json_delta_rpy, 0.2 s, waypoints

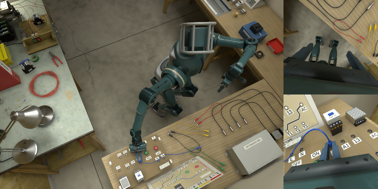R 205 -770 71, 61 -53 -59, -66 -75 -1, 11. L 352 -14 249, 0 0 -100, 0 -100 0, 110. Base. Camera 291 -876 1532, -24 31 -92, 77 63 1

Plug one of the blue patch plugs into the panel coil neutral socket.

{"right": {"position": {"x": -0.4, "y": 0.8, "z": -2.6}, "rotation": {"roll": 0.2, "pitch": 0.1, "yaw": -0.1}, "grip": 0.00}, "left": {"position": {"x": 0.1, "y": -0.2, "z": -0.2}}, "base": {"forward": 0.3, "left": -0.1, "turn_left": 0.0}}
